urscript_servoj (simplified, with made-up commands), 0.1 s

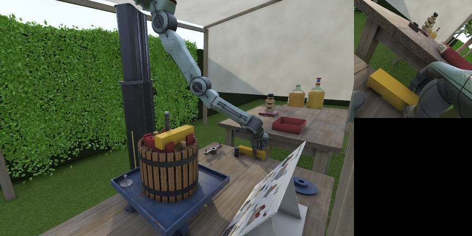R joints 14 27 36 52 -62 -101, 626 21 42, 7 14 -99, 47 87 16, 31, tips 20 29 149, 31 79 150, 8 79 150, -13 50 70. Torso joints 728. Base. Camera 412 -1020 519, -25 93 -26, 97 25 -3
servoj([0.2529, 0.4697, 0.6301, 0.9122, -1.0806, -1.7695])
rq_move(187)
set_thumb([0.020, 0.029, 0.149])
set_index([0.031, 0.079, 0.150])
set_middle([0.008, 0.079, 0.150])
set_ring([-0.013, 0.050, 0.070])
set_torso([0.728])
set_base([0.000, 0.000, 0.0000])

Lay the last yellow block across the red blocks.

servoj([0.2608, 0.3928, 0.8231, 0.8698, -1.1385, -1.6552])
rq_move(219)
set_thumb([0.022, 0.052, 0.143])
set_index([0.030, 0.068, 0.147])
set_middle([0.007, 0.068, 0.146])
set_ring([-0.013, 0.050, 0.068])
set_base([0.000, 0.000, -0.0001])
